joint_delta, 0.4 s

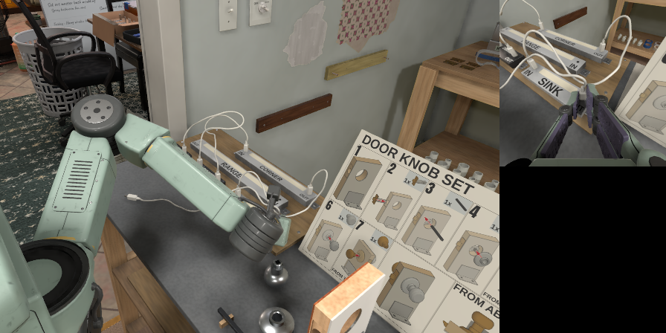R joints -59 112 90 138 123 97 -116, 700 43 62, 66 45 -60, 56 -83 0, 12. Torso joints 566. Base. Camera 220 -404 659, 55 62 -56, 77 -64 4

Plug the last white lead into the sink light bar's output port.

R500500499500499500501512 B500500500
